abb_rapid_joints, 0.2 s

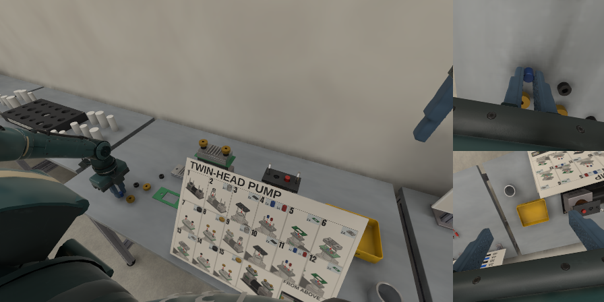R joints 135 35 -104 99 -52 98 -118, 393 -137 477, 0 0 -100, 0 100 0, 110. L joints 79 83 -123 73 103 -48 -101, 317 609 22, 0 1 -100, 100 5 0, 15. Torso joints 453. Base. Head 29 40. Camera 104 40 610, 67 37 -64, 48 -88 0
T_ROB_R: MoveAbsJ [135.0,34.8,-103.6,98.7,-52.2,97.8,-117.9], vmax, fine, tool0;
T_ROB_R: g_MoveTo 110.0;
T_ROB_L: MoveAbsJ [79.0,82.7,-122.6,73.4,102.9,-48.3,-100.6], vmax, fine, tool0;
T_ROB_L: g_MoveTo 15.1;
Set_torso [452.5];
Set_base [0.0,0.0,0.0];
Set_head [28.6,40.1];

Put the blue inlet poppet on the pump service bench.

T_ROB_L: MoveAbsJ [78.8,82.6,-122.6,73.4,103.0,-48.2,-100.6], vmax, fine, tool0;
T_ROB_L: g_MoveTo 28.3;
